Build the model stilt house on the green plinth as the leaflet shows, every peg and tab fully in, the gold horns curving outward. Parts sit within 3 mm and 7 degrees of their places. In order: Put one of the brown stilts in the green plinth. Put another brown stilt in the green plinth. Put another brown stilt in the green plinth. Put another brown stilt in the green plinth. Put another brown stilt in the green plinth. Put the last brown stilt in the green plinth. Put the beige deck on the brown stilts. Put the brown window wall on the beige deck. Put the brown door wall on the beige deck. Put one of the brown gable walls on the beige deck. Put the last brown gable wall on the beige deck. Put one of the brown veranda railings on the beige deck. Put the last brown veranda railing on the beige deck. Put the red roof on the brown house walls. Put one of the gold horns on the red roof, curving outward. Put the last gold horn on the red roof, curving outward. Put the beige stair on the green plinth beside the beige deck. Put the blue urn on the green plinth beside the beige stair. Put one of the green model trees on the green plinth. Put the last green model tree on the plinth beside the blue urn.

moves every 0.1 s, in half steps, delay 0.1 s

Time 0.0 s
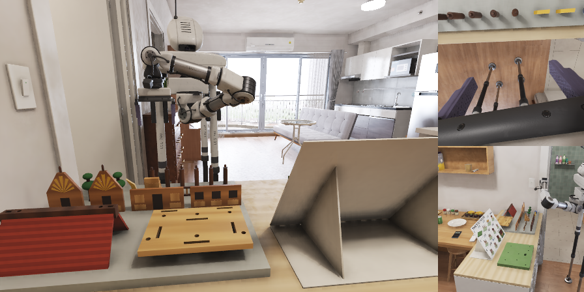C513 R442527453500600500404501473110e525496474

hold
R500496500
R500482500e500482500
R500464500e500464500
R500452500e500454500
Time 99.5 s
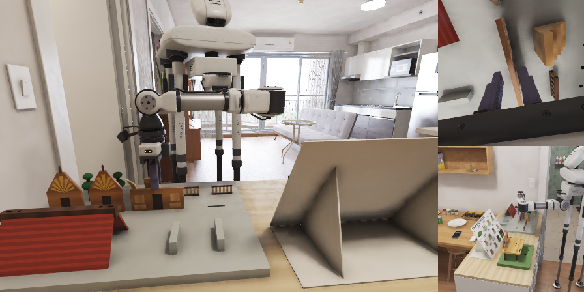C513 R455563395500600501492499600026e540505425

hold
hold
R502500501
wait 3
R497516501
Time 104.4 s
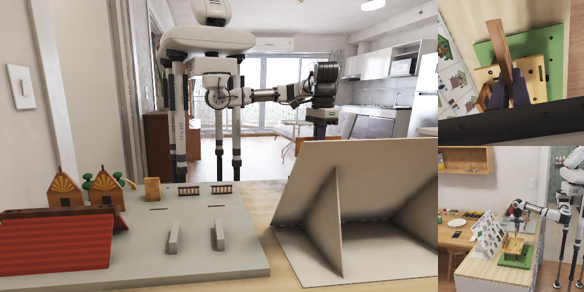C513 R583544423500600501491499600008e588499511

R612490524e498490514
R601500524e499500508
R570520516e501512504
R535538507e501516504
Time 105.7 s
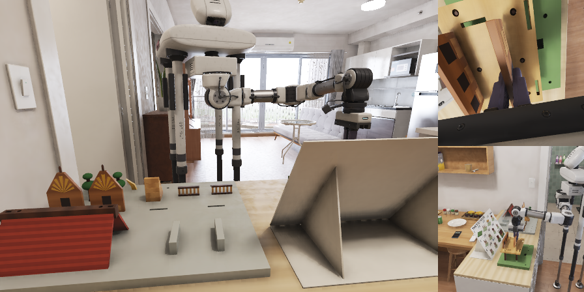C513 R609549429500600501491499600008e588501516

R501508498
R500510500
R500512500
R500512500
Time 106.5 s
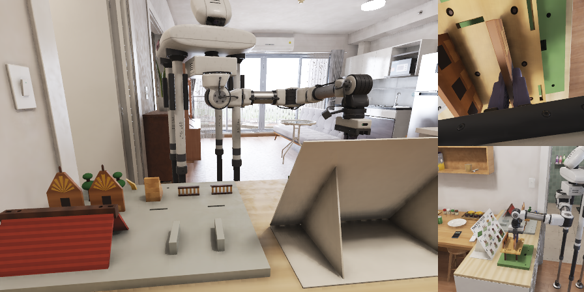C513 R609554428500600501492499600008e588504516

hold
hold
R500502500500500500516
hold
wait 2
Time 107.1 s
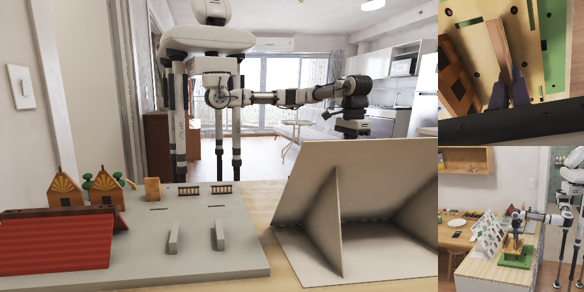C513 R609554428500600501492499600008e588505516

hold
hold
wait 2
R500476500
R497450501
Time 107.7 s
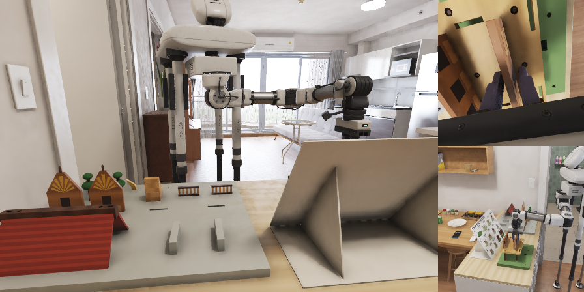C513 R609553428500600501492499600024e588504516

R490422499e501458492
R477412495e497432497
R437434486e494430498
R399470480e496456494
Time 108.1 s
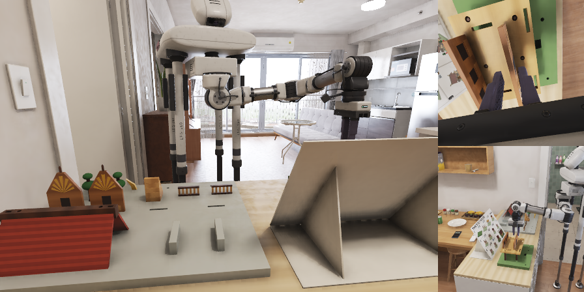C513 R603537427500600500492500600024e587492515

R380496476e499486489
R378504475502500501505e502496475
R376506475e502496467
R376508475499500502500e502494463
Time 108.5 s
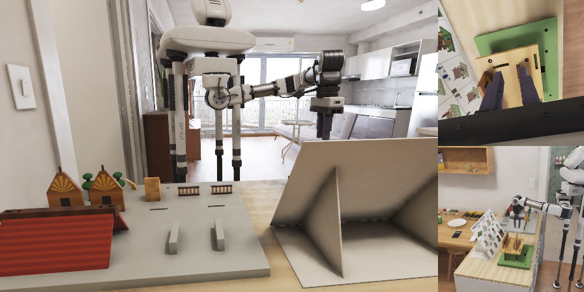C513 R580537423501600501492499600024e587490512

R378506475e500492454
R378506475499500502497e499490445
R376506475
R376506475
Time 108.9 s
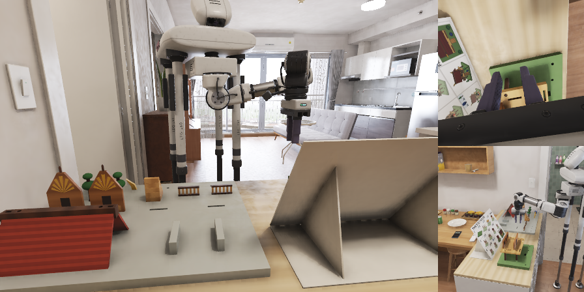C513 R551538417500600501492499600029e587487499

R378506475e488490419
R378506475e480480412
R378506475
R378506475
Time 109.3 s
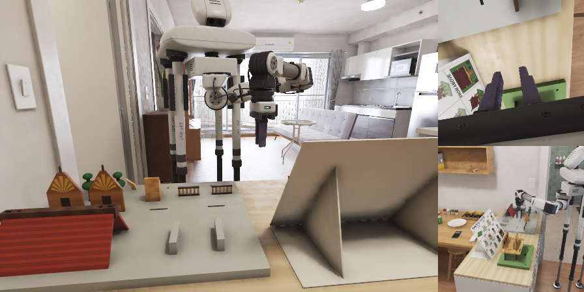C513 R528539413500600501492499600026e585485486

R378506475e459486399
R377504477e449482397
R377504477e439486396
R377506477e432492398
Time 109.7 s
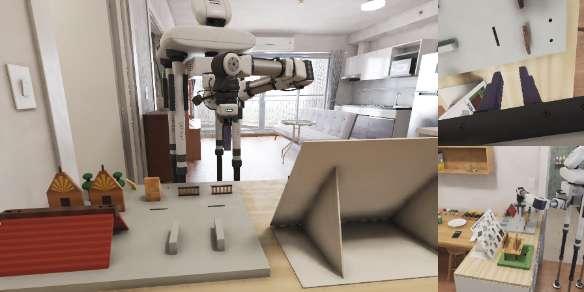C513 R502540408501600501492499600026e576482464

R378504475e424494402
R378504475e418492408
R378506475e410494414
R378504475e406498421
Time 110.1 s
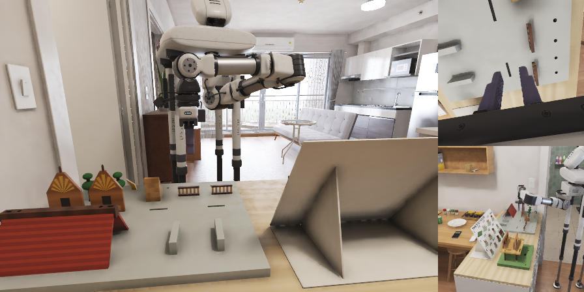C513 R473541402501600501491499600026e555480438

R378504475e399502428
R378504475e397504435
R379506478e392504444
R379506478e389508452
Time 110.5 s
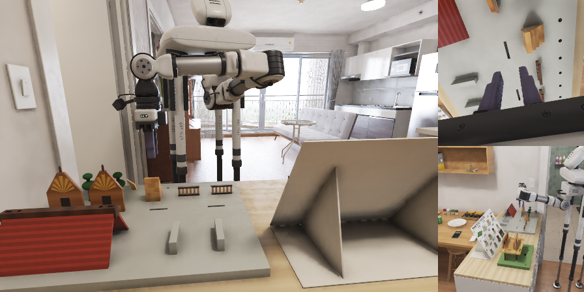C513 R450542398501600501491499600026e538480427

R381506477e391510461
R390504477e396508471
R414504481e416508481
R439502487e442508490
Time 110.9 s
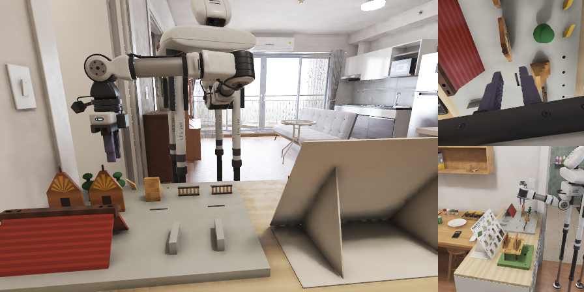C513 R426543393501600501492499600026e515482418

R469500492e470502497
hold
hold
hold
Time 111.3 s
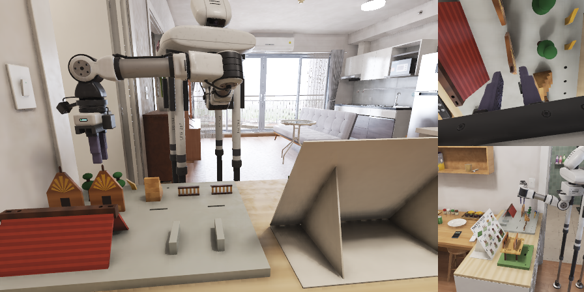C513 R420544392501600501492500600026e506482417

hold
hold
R502528501
R502556501
R502578501e502538492
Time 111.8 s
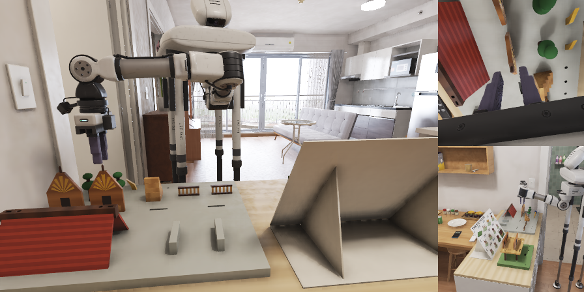C513 R420547392501600500492500600026e507486417

R500580500e498536493
R499568502e496530494
R499546502
R500522500500500500500
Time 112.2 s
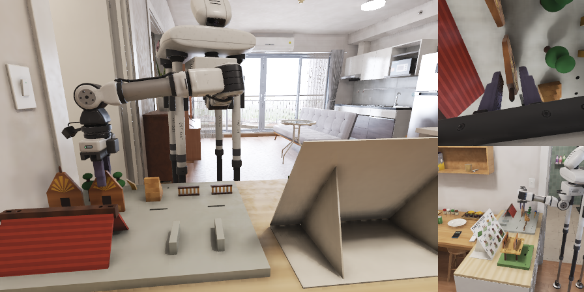C513 R420561392501600501492499600026e507491416

hold
R500500500
R500500500500500500474
hold
hold
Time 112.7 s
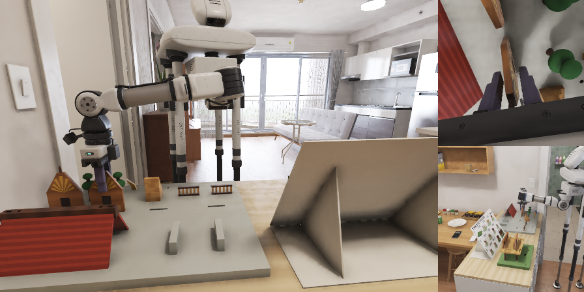C513 R420564392501600501492499600026e506492415

hold
hold
hold
hold
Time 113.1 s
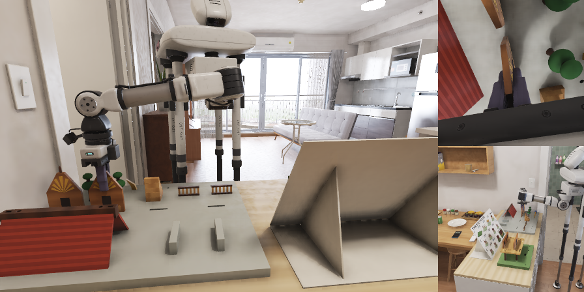C513 R420564392501600501492499600008e506493415

hold
R500484500
R502466501
R512456502500498500500
R528458503500494500500
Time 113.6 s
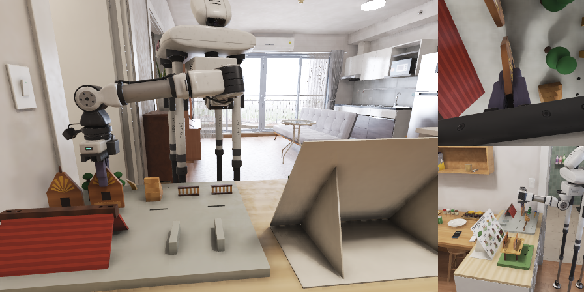C513 R421560392501600501491499600008e507491415

R553466505500488500500e551472512
R580472507500484500500e574470519
R602472510500478500500e594472528
R614470511501476498500e603476538
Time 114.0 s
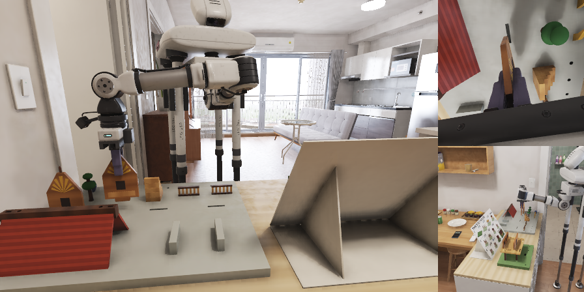C513 R437552394500600500479500598008e523484420

R620470511503474499500e605476546
R624470513503474499500e607474558
R627468511500474500500e603476565
R624468513500474500500e597480571
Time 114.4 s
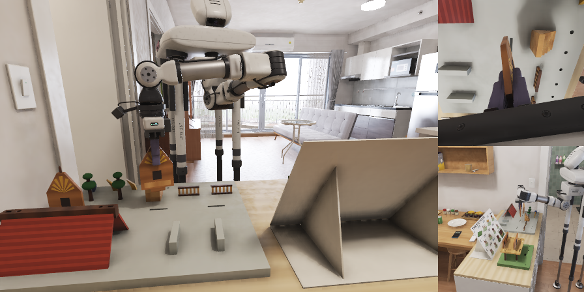C513 R459546396500600501464500593008e540480428

R625468511501474498500e589478577
R625468511501474498500e583484581
R625468511500474500500e579486588
R624468513502472501500e568488589
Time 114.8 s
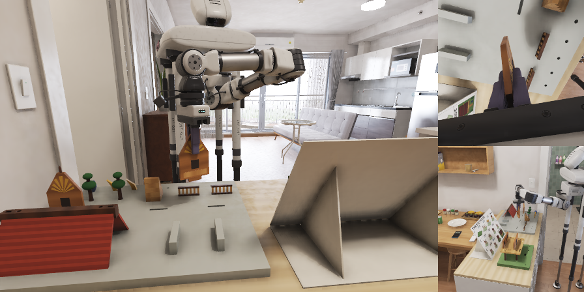C513 R485539398500600500446500584008e560476444

R624468513503472499500e560488589
R624468513501474498500e551490588
R624470513501474498500e545492588
R625470511500474500500e536494585
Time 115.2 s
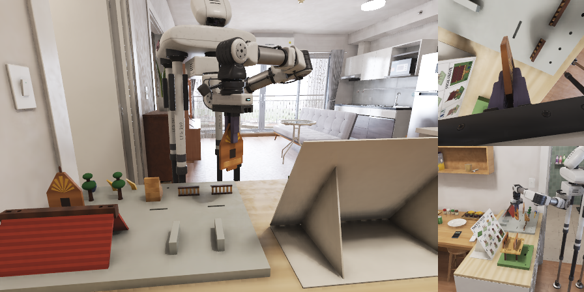C513 R512532401500600501431500572008e573474463

R625468511500474500500e529494581
R622468512501474498500e522494574
R622466512501474498500e516494566
R624468513501474498500e514496561
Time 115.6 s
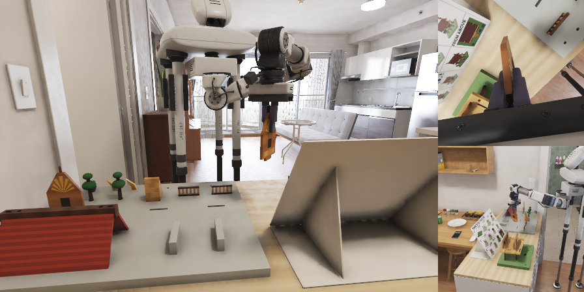C513 R538526403500600501418500557008e580473481

R624468513500474500500e510496554
R624468513500474500500e506494546
R623468515501474498500e502494539
R622468518499474497500e502494532
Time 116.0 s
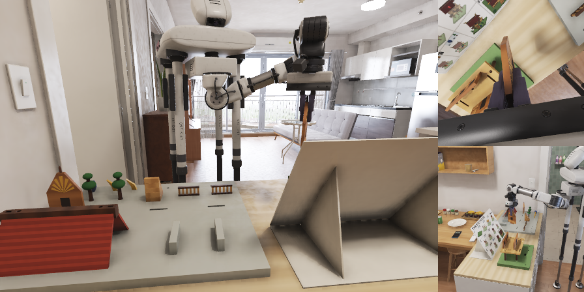C513 R565519406499600501409499541008e582472492

R622470520499472497500e500492527
R621468522500472500500e498492518
R622470525500474500500e499494510
R622470527501474498500e498496506
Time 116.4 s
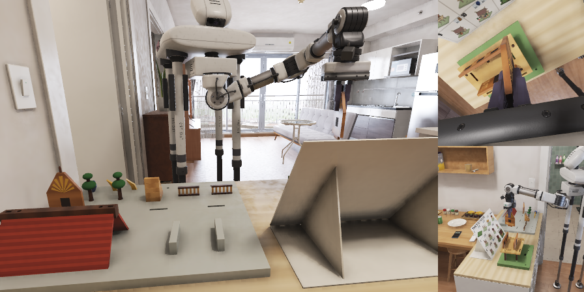C513 R594511411499600500402499519008e582471499

R621476529501474498500e499498496
R619488528501474498500e499502489
R613520528501476498500e504516487
R601552524501478498500e509532490
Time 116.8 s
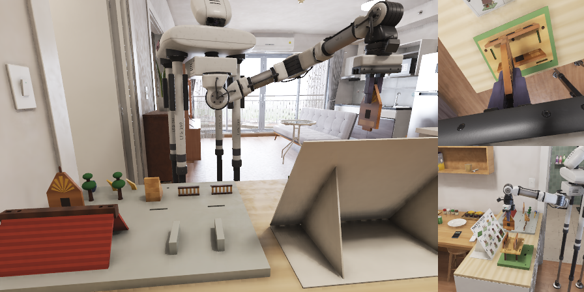C513 R616508416500600501400500503008e582471497

R574580518500484500500e513542498
R548594509501490498500e513546506
R526590504499494497500e513546511
R512574502e511538510
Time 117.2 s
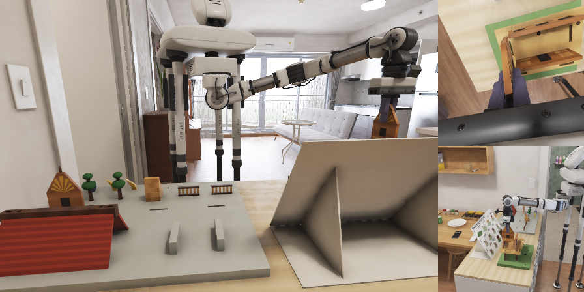C513 R630525420500600501400500492008e585479496

R504556501e509526505
R500540500500500500500e505520504
R501522498e502508501
hold
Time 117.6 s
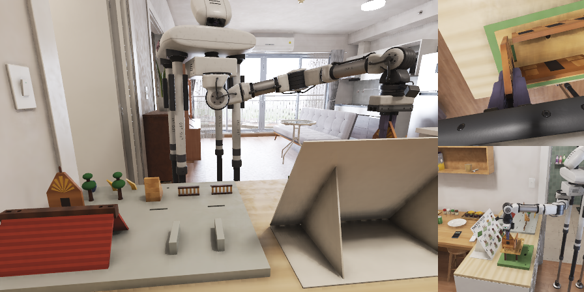C513 R632537420500600501400500491008e587485498

R498500499
hold
hold
hold
R496502499
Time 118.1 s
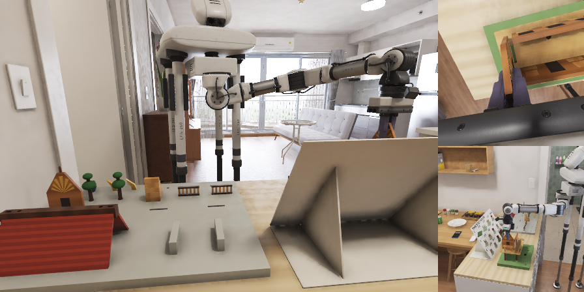C513 R631537420500600500400500491008e587485498

R494506500
R491508501
R493508502502500501500
R497508501
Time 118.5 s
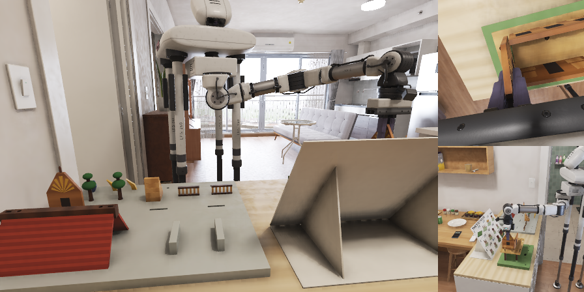C513 R630538420500600501400500491008e587486499

R500510500
R501510498
R500512500
R500512500
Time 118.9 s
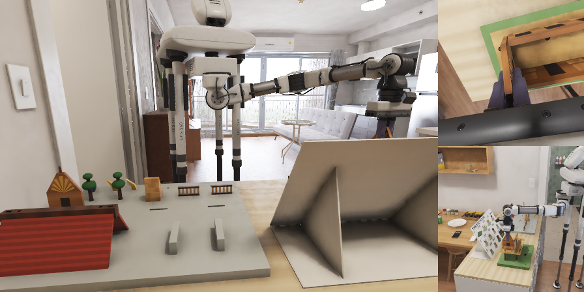C513 R630540420500600501400500492008e587487499

R499512502
R500510500
R500508500
hold
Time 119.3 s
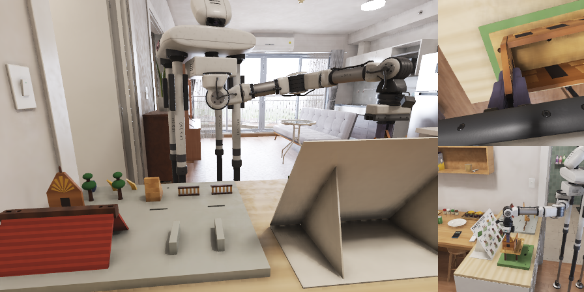C513 R630543420500600501400500492008e587488499

hold
R500502500500500500516
hold
hold
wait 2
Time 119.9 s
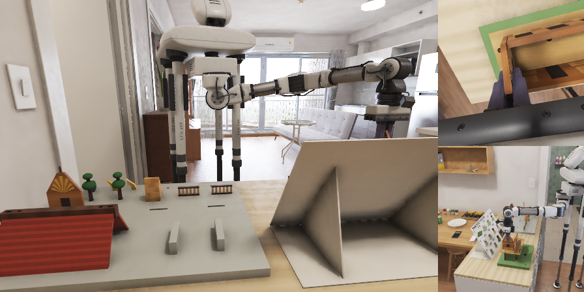C513 R630543420500600501400500492019e587488499

hold
hold
hold
R500484500
R500466500
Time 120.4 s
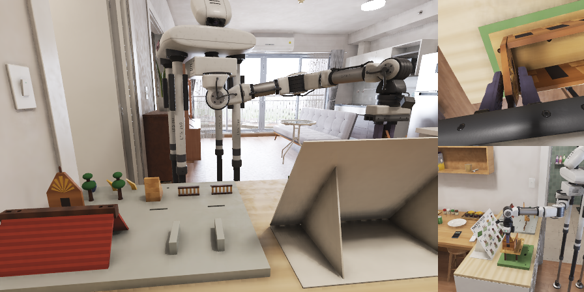C513 R630543420500600501400500492024e587488499

R500450500
R500442500e492466493
R500434500
R494428500500502500500
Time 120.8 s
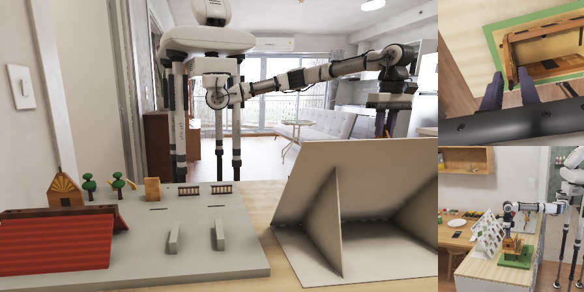C513 R630532420500600501400500491024e586484498

R465442491500508500500
R434466483500512500505e494476511
R408488479500518500500e496482518
R392504476500520500500e499492516
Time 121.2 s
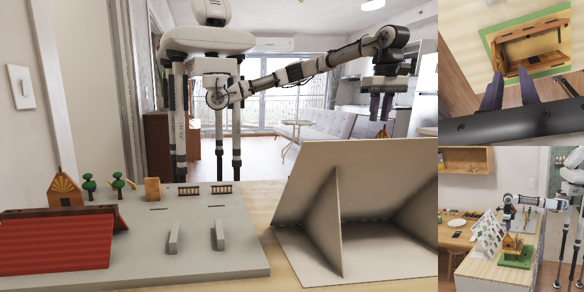C513 R620521418500600501400501498024e585478499

R383512473500522500500e501500509
R378514469499524502505e501498498
R375514470501524503497e499496491
R373514472501524503500e497496482
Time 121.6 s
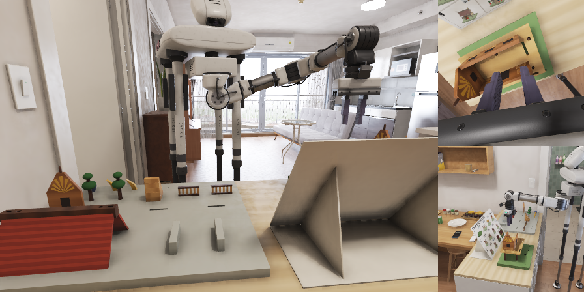C513 R596524412501600501401501515029e585476501

R372514473499524502500e498500474
R373514476499524502507e498500474
R375514478500524500500e495496463
R374512480500524500500e493496456
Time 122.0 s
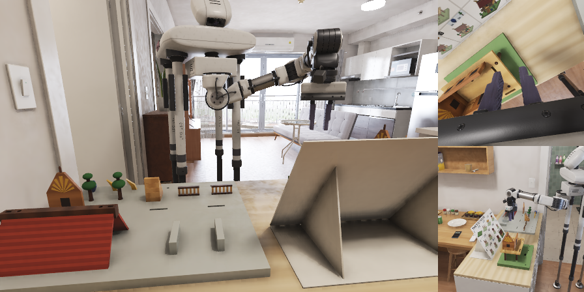C513 R569527407501600501405500532026e584476496

R373512482499524502500e491498449
R373514484499524502500e489500444
R372514486499524502500e485498436
R371514488501524503500e478496430
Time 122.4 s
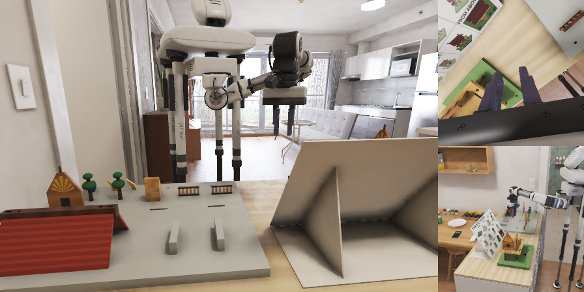C513 R538530403501600500413500550026e581474482

R373512489502524501500e474496424
R374514487500524500500e468498418
R372512486499524502500e462498416
R371512488499524502500e452498413
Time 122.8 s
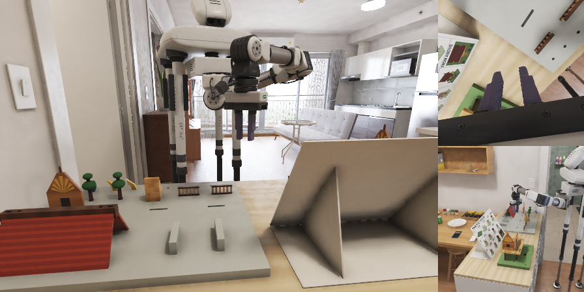C513 R515532401501600501422500563026e576474470

R373512489500524500500e445500411
R374514487500524500500e436500410
R374514487499524502500e429500414
R372512486499524502500e422504416
